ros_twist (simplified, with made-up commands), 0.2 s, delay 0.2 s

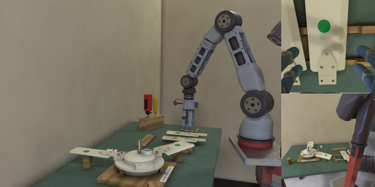R 610 -216 878, 0 0 -100, -18 -98 0, 99, tips 19 -58 147, 18 58 147, -18 58 147, -18 -57 147. Base. Camera 702 1385 1264, 11 -99 -13, -99 -11 0

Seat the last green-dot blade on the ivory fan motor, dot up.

twist: {linear: {x: 0.024, y: -0.002, z: -0.099}, angular: {x: 0.00, y: 0.00, z: 0.00}}
gripper: {position: 0.099}
thumb: {thumb_x: 0.000, thumb_y: 0.000, thumb_z: 0.000}
index: {index_x: 0.000, index_y: 0.000, index_z: 0.000}
middle: {middle_x: 0.000, middle_y: 0.000, middle_z: 0.000}
ring: {ring_x: 0.000, ring_y: 0.000, ring_z: 0.000}
cmd_vel: {linear: {x: 0.000, y: 0.000}, angular: {z: 0.00}}
